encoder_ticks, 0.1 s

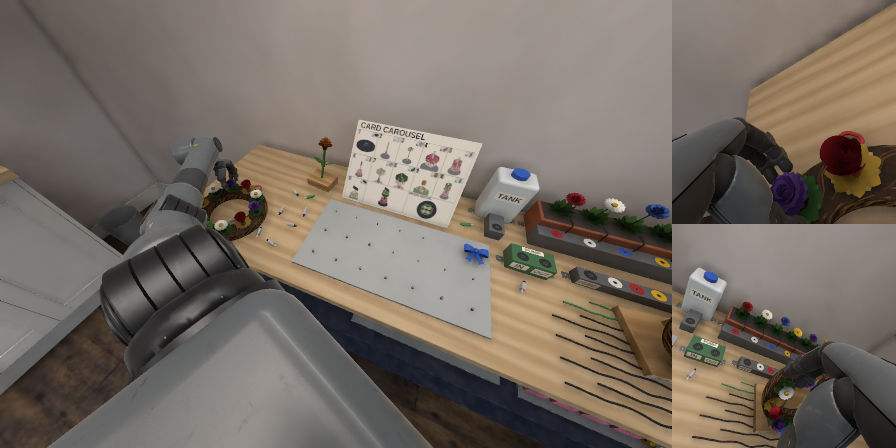R joints 30 79 2 126 74 -93 43, 520 -312 420, 0 0 -100, 100 0 0, 96, tips 17 -13 122, 29 106 123, 6 107 125, -18 107 121. L joints -3 60 32 46 60 -54 -17, 304 854 67, -2 -3 -100, -77 -64 3, 44, tips 17 -17 123, 26 -78 125, 6 -76 125, -13 -42 57. Torso joints 717. Base. Head 45 50. Camera 105 55 648, 46 46 -77, 71 -71 0
2386,2946,2066,3487,2894,989,2541,96,17,-13,122,29,106,123,6,107,125,-18,107,121,2013,2735,2416,2567,2733,1438,1850,44,17,-17,123,26,-78,125,6,-76,125,-13,-42,57,717,0,0,2048,2560,2616

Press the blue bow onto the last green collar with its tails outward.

2386,2946,2067,3487,2894,990,2541,96,17,-13,122,29,106,124,6,107,125,-18,107,121,2006,2736,2420,2577,2732,1433,1856,47,17,-15,123,26,-78,125,6,-78,125,-13,-41,62,717,0,0,2048,2559,2616
